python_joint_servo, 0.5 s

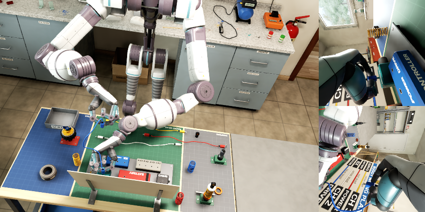R joints 61 37 -37 109 57 -59 -60, 783 -96 357, 82 -1 -57, 0 100 0, 2, tips 23 41 133, 27 71 136, 9 55 85. L joints 57 19 -66 84 -7 -33 -8, 851 -93 88, 87 17 -45, -25 96 -11, 1, tips 24 -42 133, 28 -71 135, 9 -56 79. Torso joints 549. Base. Camera 1475 116 1293, -67 0 -74, -10 99 10
right.servo_j([1.061, 0.650, -0.648, 1.905, 0.990, -1.027, -1.049])
right.gripper.move(0.002)
right.move_thumb(0.023, 0.041, 0.133)
right.move_index(0.027, 0.071, 0.136)
right.move_middle(0.009, 0.055, 0.085)
left.servo_j([1.003, 0.326, -1.149, 1.459, -0.124, -0.575, -0.141])
left.gripper.move(0.001)
left.move_thumb(0.024, -0.042, 0.133)
left.move_index(0.028, -0.071, 0.135)
left.move_middle(0.009, -0.056, 0.079)
torso.move(0.549)
base.move(0.000, 0.000, 0.000)

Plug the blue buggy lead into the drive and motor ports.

right.servo_j([1.063, 0.649, -0.649, 1.902, 0.991, -1.027, -1.050])
right.gripper.move(0.000)
right.move_thumb(0.024, 0.043, 0.133)
right.move_index(0.027, 0.069, 0.135)
right.move_middle(0.009, 0.055, 0.084)
left.servo_j([0.995, 0.320, -1.145, 1.444, -0.136, -0.561, -0.137])
left.gripper.move(0.000)
left.move_thumb(0.025, -0.049, 0.130)
left.move_index(0.029, -0.063, 0.131)
